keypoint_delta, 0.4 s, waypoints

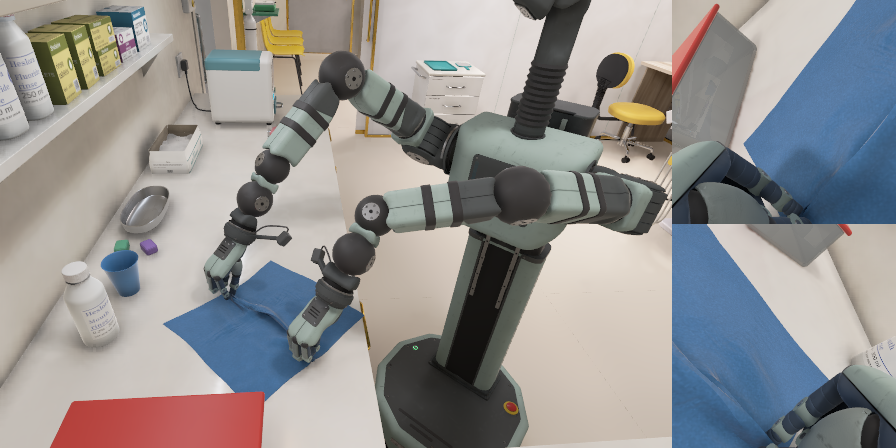R -194 596 612, 1 100 1, -65 1 -76, 0, tips 13 32 105, 14 45 106, 5 36 63, -8 34 55. L -29 596 472, 1 100 3, 70 -3 71, 0, tips 13 -36 105, 13 -49 105, 6 -37 62, -8 -34 55. Camera 610, 2 56 83, 100 -4 0

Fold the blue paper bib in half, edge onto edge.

R501476501502499504496499497t501510498i502491497m499500500r500500500 L500475501504500502497500496t500495499i501508500m500500500r500500500
